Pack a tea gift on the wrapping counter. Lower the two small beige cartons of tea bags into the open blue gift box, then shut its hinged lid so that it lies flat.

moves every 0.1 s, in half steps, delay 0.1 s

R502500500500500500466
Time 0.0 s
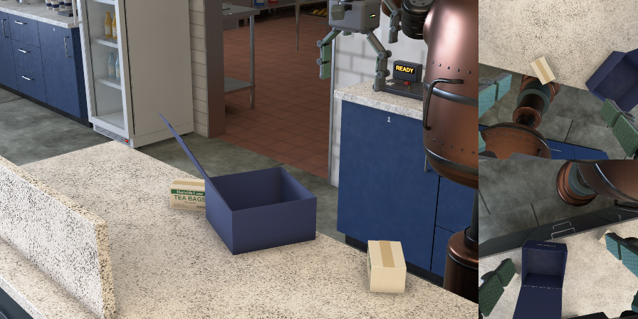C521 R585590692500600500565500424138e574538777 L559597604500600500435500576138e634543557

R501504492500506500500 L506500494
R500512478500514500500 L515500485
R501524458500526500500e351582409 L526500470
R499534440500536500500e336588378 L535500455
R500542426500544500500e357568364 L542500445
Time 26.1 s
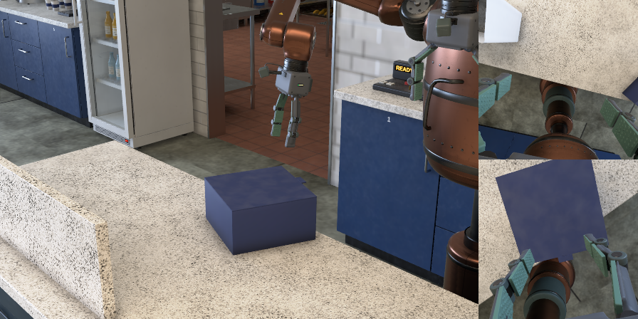C521 R529654686484598494467500594086e555557769 L598597559500600500435500576138e681546527

done
